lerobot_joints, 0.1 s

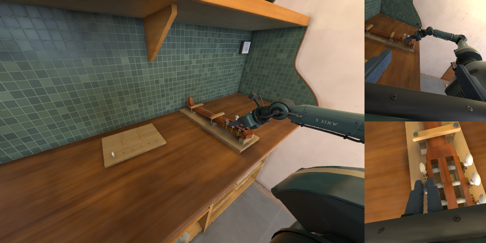R joints 69 104 -75 112 -88 36 0, 449 -487 106, 73 10 -68, 16 -99 2, 8. L joints 53 46 0 116 -51 79 -7, 344 166 381, 3 -99 -13, -98 -5 19, 110. Torso joints 422. Base. Head -26 32. Camera 107 -37 430, 76 -37 -53, -44 -90 0
{"right_j1.pos": 68.9, "right_j2.pos": 103.5, "right_j3.pos": -74.7, "right_j4.pos": 111.8, "right_j5.pos": -88.4, "right_j6.pos": 36.1, "right_j7.pos": -0.3, "right_grip.pos": 7, "left_j1.pos": 52.5, "left_j2.pos": 45.6, "left_j3.pos": 0.0, "left_j4.pos": 115.7, "left_j5.pos": -51.3, "left_j6.pos": 78.7, "left_j7.pos": -6.8, "left_grip.pos": 100, "t1.pos": 421.9, "forward.pos": 0.0, "left.pos": 0.0, "turn_left.pos": 0.0, "pan.pos": -26.0, "tilt.pos": 32.0}

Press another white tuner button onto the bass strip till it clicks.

{"right_j1.pos": 69.0, "right_j2.pos": 103.3, "right_j3.pos": -73.9, "right_j4.pos": 111.5, "right_j5.pos": -87.8, "right_j6.pos": 38.0, "right_j7.pos": -0.4, "right_grip.pos": 0, "left_j1.pos": 52.9, "left_j2.pos": 45.6, "left_j3.pos": -0.2, "left_j4.pos": 115.5, "left_j5.pos": -51.3, "left_j6.pos": 78.7, "left_j7.pos": -6.7, "left_grip.pos": 100, "t1.pos": 421.2, "forward.pos": 0.1, "left.pos": 0.0, "turn_left.pos": 0.0, "pan.pos": -26.0, "tilt.pos": 31.9}
